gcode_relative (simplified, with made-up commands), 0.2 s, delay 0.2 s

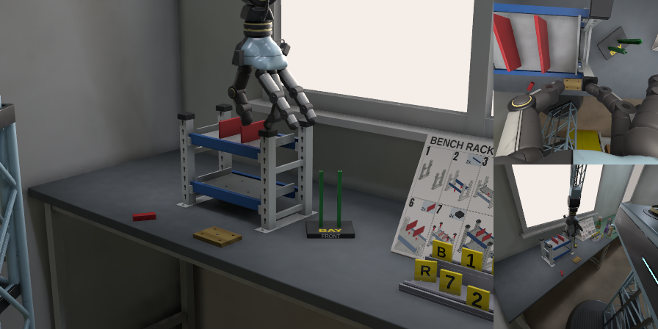R 406 -499 247, 1 1 -100, -56 -83 -2, 38, tips 0 -33 176, 30 124 157, 0 29 176, -30 125 157. Camera -1200 -755 604, 95 17 -27, 17 -99 -1

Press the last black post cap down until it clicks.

G91 G1 X0.2 Y0.0 Z-2.7 A0.0 B0.0 C0.0 S42.5
M100 (middle) 0.0 1.2 1.4
